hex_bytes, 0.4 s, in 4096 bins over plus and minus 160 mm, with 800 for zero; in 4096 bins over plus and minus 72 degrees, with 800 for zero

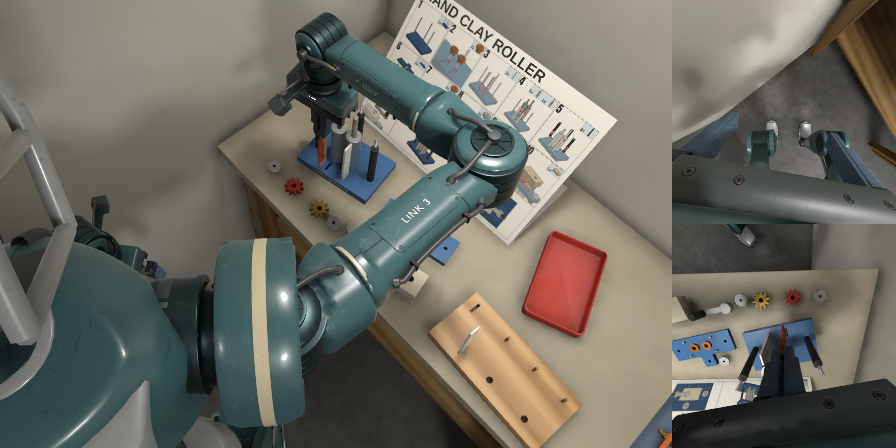R -1 807 590, 1 100 1, -81 0 59, 3. L -349 959 378, 2 99 17, 99 1 -13, 110. Base. Camera 981, 3 89 45, 100 -3 0

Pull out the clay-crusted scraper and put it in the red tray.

7CF7A14907FB81D891F6F800800800800800800000800800800
